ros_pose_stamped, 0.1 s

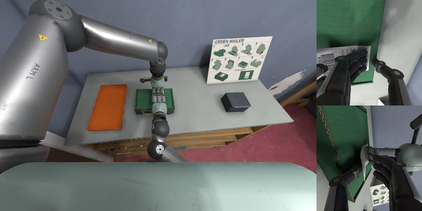R 510 -3 935, 94 3 -35, 35 0 94, 23, tips 0 -23 144, 23 17 146, 0 17 147, -23 16 146. L 602 5 915, 21 1 -98, 98 4 21, 9, tips 0 14 145, 23 -13 146, 0 -12 147, -23 -12 147. Base. Head 0 57. Camera 124 0 1464, 54 0 -84, 0 -100 0
right_pose: {position: {x: 0.5104, y: -0.0030, z: 0.9346}, orientation: {x: 0.576, y: 0.587, z: 0.410, w: 0.394}}
right_gripper: {position: 0.0228}
right_thumb: {thumb_x: 0.0000, thumb_y: -0.0232, thumb_z: 0.1436}
right_index: {index_x: 0.0230, index_y: 0.0166, index_z: 0.1464}
right_middle: {middle_x: 0.0000, middle_y: 0.0173, middle_z: 0.1471}
right_ring: {ring_x: -0.0230, ring_y: 0.0162, ring_z: 0.1464}
left_pose: {position: {x: 0.6021, y: 0.0051, z: 0.9154}, orientation: {x: 0.690, y: 0.716, z: 0.077, w: 0.071}}
left_gripper: {position: 0.0089}
left_thumb: {thumb_x: 0.0000, thumb_y: 0.0142, thumb_z: 0.1448}
left_index: {index_x: 0.0230, index_y: -0.0129, index_z: 0.1464}
left_middle: {middle_x: 0.0000, middle_y: -0.0125, middle_z: 0.1467}
left_ring: {ring_x: -0.0230, ring_y: -0.0124, ring_z: 0.1465}
base: {forward: 0.0000, left: 0.0000, turn_left: 0.000}
head: {pan: 0.000, tilt: 0.994}

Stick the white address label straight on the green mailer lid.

right_pose: {position: {x: 0.5101, y: -0.0030, z: 0.9332}, orientation: {x: 0.576, y: 0.588, z: 0.409, w: 0.394}}
right_gripper: {position: 0.0255}
right_thumb: {thumb_x: 0.0000, thumb_y: -0.0253, thumb_z: 0.1439}
right_index: {index_x: 0.0230, index_y: 0.0171, index_z: 0.1463}
right_middle: {middle_x: 0.0000, middle_y: 0.0175, middle_z: 0.1471}
right_ring: {ring_x: -0.0230, ring_y: 0.0176, ring_z: 0.1463}
left_pose: {position: {x: 0.6018, y: 0.0052, z: 0.9137}, orientation: {x: 0.690, y: 0.716, z: 0.078, w: 0.070}}
left_gripper: {position: 0.0106}
left_thumb: {thumb_x: 0.0000, thumb_y: 0.0139, thumb_z: 0.1450}
left_index: {index_x: 0.0230, index_y: -0.0125, index_z: 0.1467}
left_middle: {middle_x: 0.0000, middle_y: -0.0133, middle_z: 0.1468}
left_ring: {ring_x: -0.0230, ring_y: -0.0150, ring_z: 0.1475}
base: {forward: -0.0002, left: 0.0000, turn_left: 0.000}
